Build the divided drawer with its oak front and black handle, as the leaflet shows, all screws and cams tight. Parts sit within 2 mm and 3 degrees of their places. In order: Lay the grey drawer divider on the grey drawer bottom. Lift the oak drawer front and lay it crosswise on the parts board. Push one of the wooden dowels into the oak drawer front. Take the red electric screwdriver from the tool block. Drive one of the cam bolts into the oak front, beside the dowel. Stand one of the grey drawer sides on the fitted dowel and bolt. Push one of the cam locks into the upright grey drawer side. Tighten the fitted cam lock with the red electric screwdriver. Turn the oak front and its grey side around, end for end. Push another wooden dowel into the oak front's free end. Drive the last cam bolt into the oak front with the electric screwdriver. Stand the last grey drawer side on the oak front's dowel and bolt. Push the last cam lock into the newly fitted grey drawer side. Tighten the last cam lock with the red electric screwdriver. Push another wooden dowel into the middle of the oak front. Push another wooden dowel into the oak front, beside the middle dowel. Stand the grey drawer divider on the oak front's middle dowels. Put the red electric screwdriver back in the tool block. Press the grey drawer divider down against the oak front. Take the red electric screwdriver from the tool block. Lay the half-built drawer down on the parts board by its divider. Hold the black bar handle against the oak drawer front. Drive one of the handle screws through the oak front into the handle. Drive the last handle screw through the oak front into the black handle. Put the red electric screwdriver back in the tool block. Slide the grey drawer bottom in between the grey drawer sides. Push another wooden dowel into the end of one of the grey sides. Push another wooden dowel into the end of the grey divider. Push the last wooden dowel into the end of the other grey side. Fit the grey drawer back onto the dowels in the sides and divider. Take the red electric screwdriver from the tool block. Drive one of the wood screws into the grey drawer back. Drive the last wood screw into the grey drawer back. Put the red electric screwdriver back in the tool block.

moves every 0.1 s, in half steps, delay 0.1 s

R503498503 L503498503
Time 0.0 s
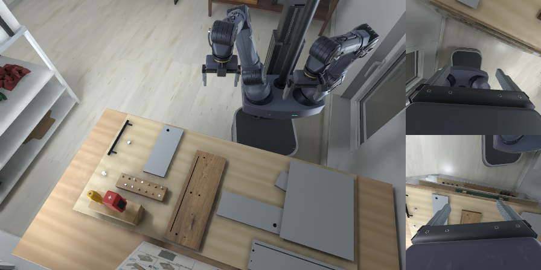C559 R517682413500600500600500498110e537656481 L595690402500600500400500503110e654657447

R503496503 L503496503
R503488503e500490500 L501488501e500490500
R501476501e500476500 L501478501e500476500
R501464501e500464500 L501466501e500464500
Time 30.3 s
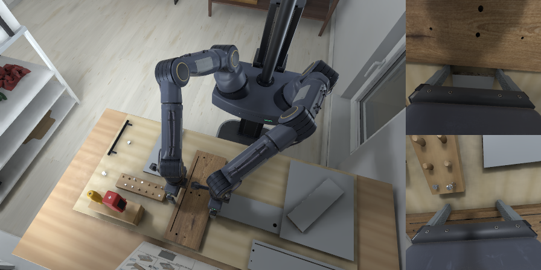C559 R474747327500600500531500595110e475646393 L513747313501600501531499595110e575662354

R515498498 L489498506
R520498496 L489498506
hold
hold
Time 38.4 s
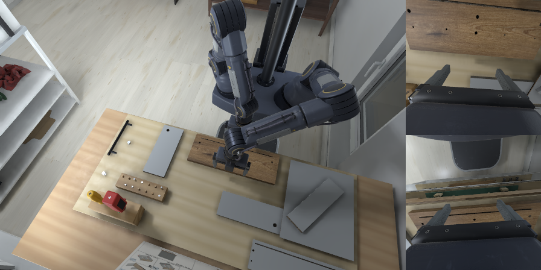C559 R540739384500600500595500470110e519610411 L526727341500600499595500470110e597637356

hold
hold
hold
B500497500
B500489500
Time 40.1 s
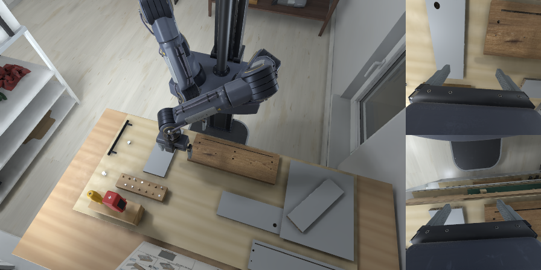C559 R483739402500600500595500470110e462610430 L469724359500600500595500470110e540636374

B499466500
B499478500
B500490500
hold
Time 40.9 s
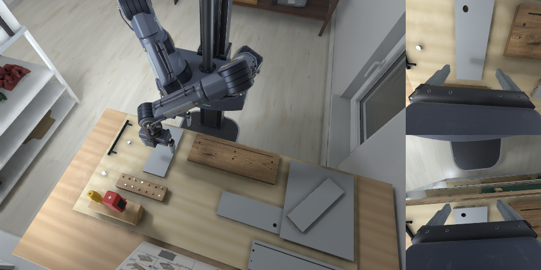C559 R468739407500600500595500470110e447610434 L454724364500600500595500470110e525636379

hold
R492492503 L500502479500500500460
R479482508 L497506452500500500460
R457466515 L496512424500500500460
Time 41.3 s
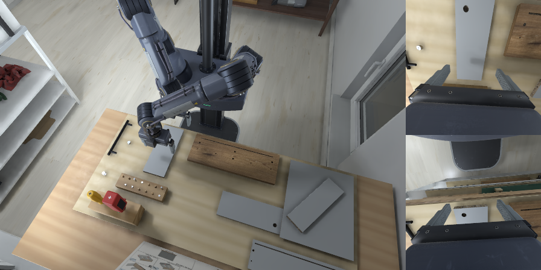C559 R467738407500600500595500470110e446609435 L454724362500600500595500470110e525637379

R440454519 L495514410500500500460
R433446521 L494514401500500500460
R433446521 L494516398499500501460
R450460517 L496518405499500501460
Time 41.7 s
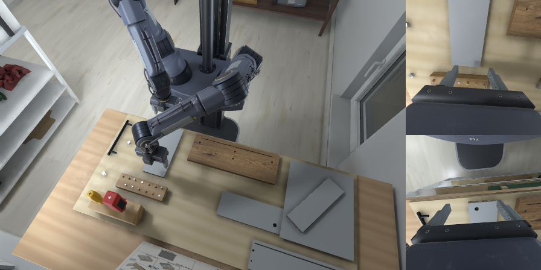C559 R456730410500600500595500470110e435605447 L452727344500600500595500470066e521646374

R469476510 L497520419499500501467
R488488505 L498528448
L499532477
L500522497
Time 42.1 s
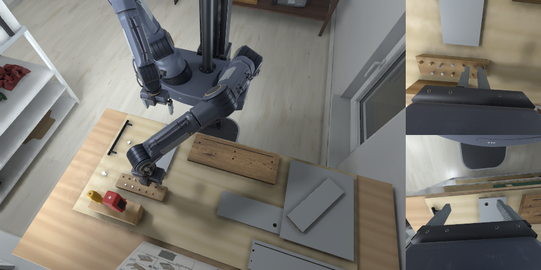C559 R449724413500600500596500470110e429603457 L451732327500600501595501470018e514658372

hold
hold
hold
L501498501
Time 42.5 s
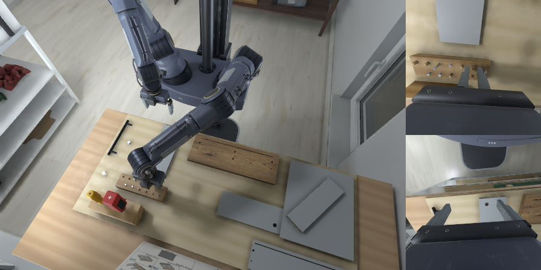C559 R449724413500600500595500470110e429603457 L450735327500600500595500470018e513660372

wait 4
L501508501
L500518500
L503524500
L501522501
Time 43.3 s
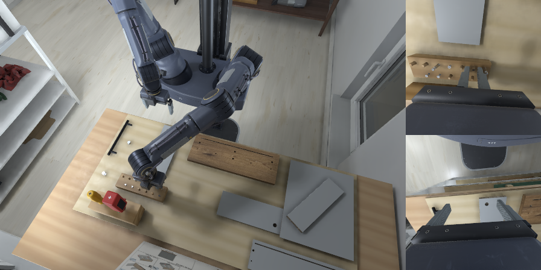C559 R449724413500600500595500470110e429603457 L450737327499600500595500470018e513661371

L501514501
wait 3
L501498501500500500482
hold
hold
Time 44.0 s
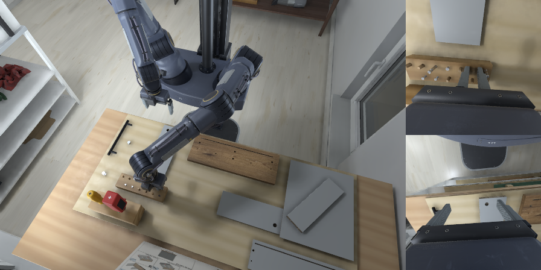C559 R449724413500600500595500470110e429603457 L450740326500600500595500470018e512663371

hold
hold
hold
hold
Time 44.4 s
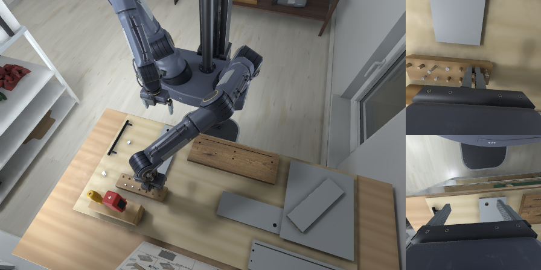C559 R449724413500600500595500470110e429603457 L450740326500600500595500470006e512663371

hold
hold
L503476503
L503454505
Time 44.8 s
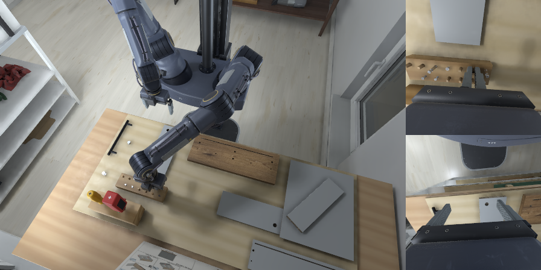C559 R449724413500600500595500470110e429603457 L450740326500600500595500470006e512663371

L511446515
L523460531
L544476555
L561492579e581438502
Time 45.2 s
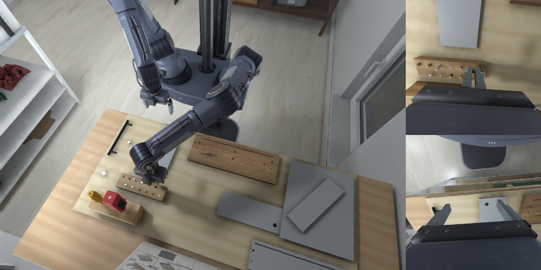C559 R449724413500600500595500470110e429603457 L453731331499600500595500470006e517655372

L572500591
L572502594
L574502595
L572502594
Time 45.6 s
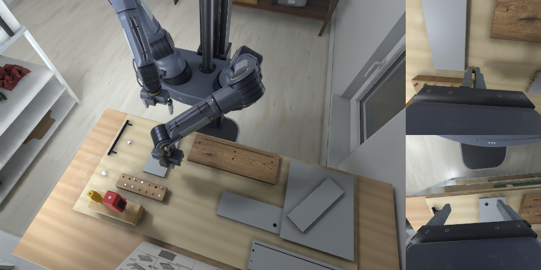C559 R449724413500600500595500470110e429603457 L468731348499600499595500470006e533641374

L571502592
L572502594
L571502592
L568504590
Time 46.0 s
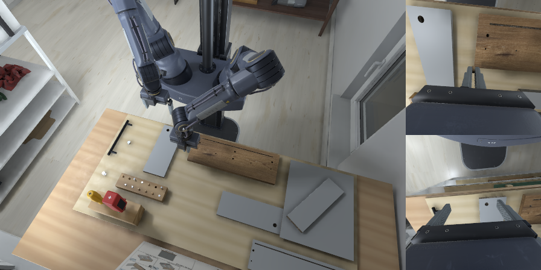C559 R449724413500600500595500470110e429603457 L484731367499600499595500470006e546630380

L555510573
L540518554
L523526531
L508530512
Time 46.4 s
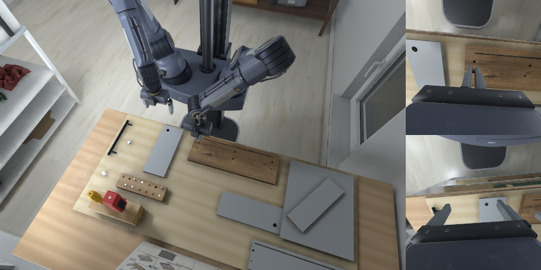C559 R449724413500600500595500470110e429603457 L494734380499600500595500470006e553623387

L502520504
L500508503
hold
hold
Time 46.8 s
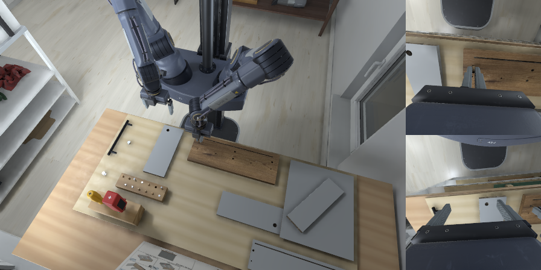C559 R449724413500600500595500470110e429603457 L495738381500600500595500470006e551625385

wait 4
L500500500
L499502499
hold
hold
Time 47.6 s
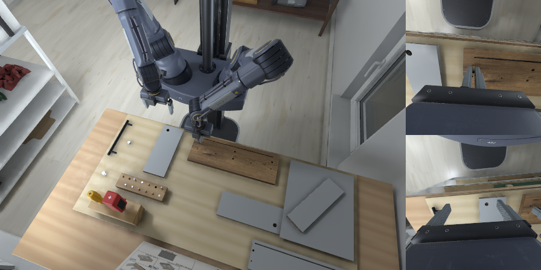C559 R449724413500600500595500470110e429603457 L495738381500600500595500470006e551625385

hold
L501500501
hold
hold
L500500503
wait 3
L501502501
L500506503
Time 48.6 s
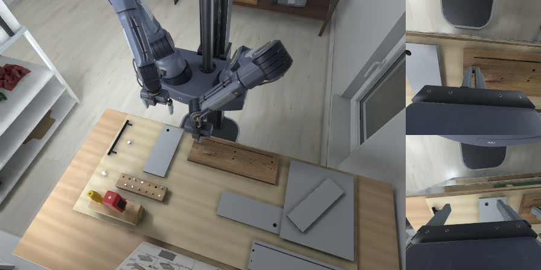C559 R449724413500600500595500470110e429603457 L495739381500600500595500470006e551625385

L500508503
L500508503
hold
hold
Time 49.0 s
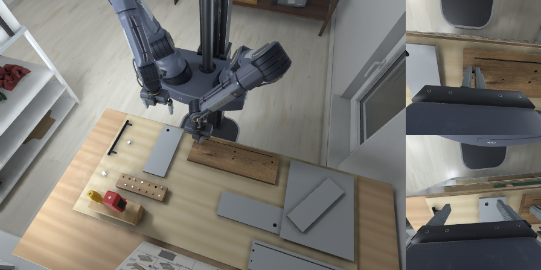C559 R449724413500600500595500470110e429603457 L495740381500600500595500470006e550626384

hold
hold
hold
L500498500500498500512
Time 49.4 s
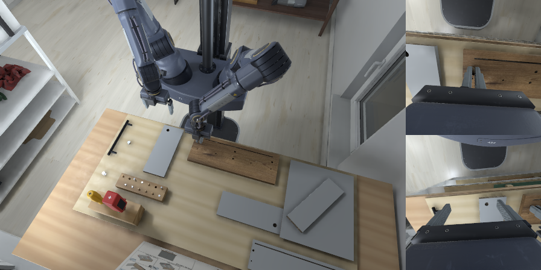C559 R449724413500600500595500470110e429603457 L495741381500600500595500470006e550626384

hold
L501500501
hold
hold
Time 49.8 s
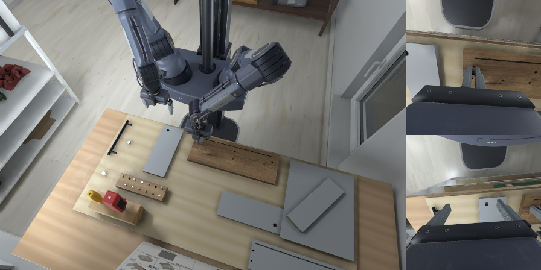C559 R449724413500600500595500470110e429603457 L495741381500600500596500471013e550626384

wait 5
L500498503
hold
L499498501
L499498501
hold
hold
L501488501
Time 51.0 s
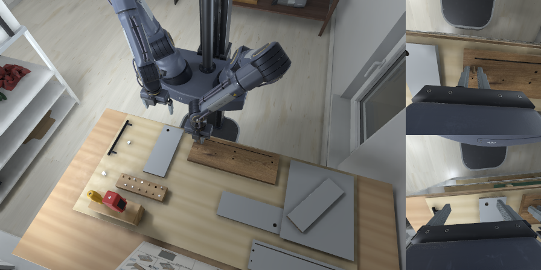C559 R449724413500600500595500470110e429603457 L494740381500600500596500471018e550626384

L502474504
L502472504
hold
hold
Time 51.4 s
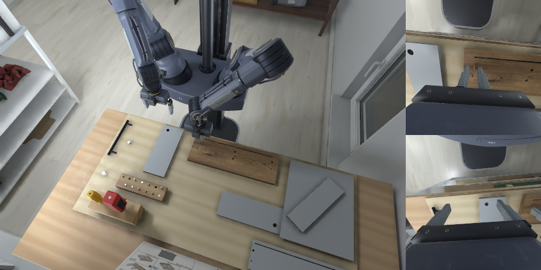C559 R449724413500600500595500470110e429603457 L495737381500600500596500471018e551624386

hold
L501498501500500500482
hold
hold
L500500503
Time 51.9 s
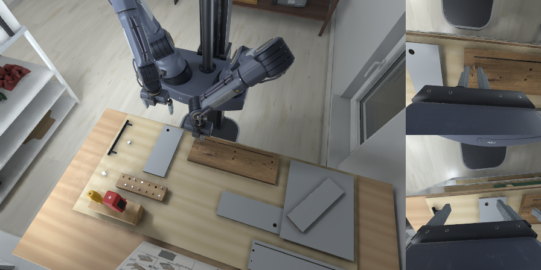C559 R449724413500600500595500470110e429603457 L495736381500600500596500471018e552624386

hold
hold
hold
hold
L501504501
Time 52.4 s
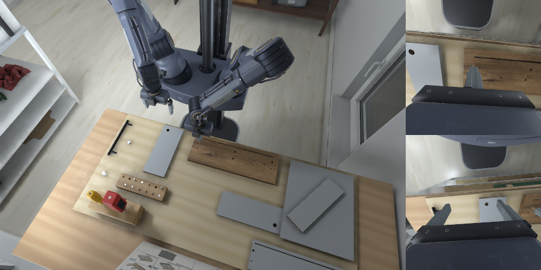C559 R449724413500600500595500470110e429603457 L495736381500600500596500471000e552624386

L500508500
L499510501
L499510501
L500514503
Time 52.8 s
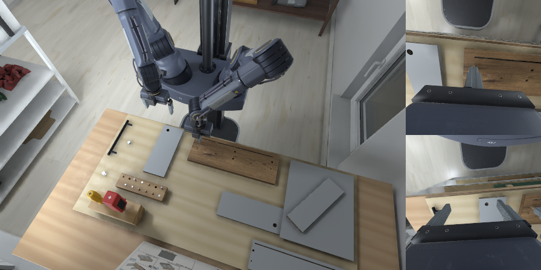C559 R449724413500600500595500470110e429603457 L495738381500600500596500471000e551625385

L501516501
L501518501
L503518503
L503516503500500500500
